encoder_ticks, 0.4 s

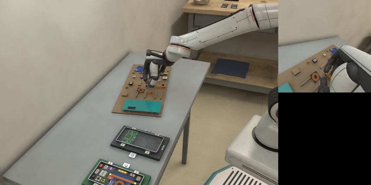R joints -23 -1 119 -52 38 85, 613 176 48, 20 28 -94, 83 -56 1, 6, tips 24 47 155, 25 86 157, 9 61 106, -14 57 94, -30 55 84. Torso joints 345. Base. Camera -74 927 706, 58 -58 -57, -74 -67 -5
1785,2032,3403,1455,2476,3010,6,24,47,155,25,86,157,9,61,106,-14,57,94,-30,55,84,345,0,0,2048

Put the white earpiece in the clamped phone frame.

1833,2093,3339,1372,2586,3136,6,24,46,155,25,87,157,9,61,106,-14,57,94,-30,55,85,345,0,0,2048
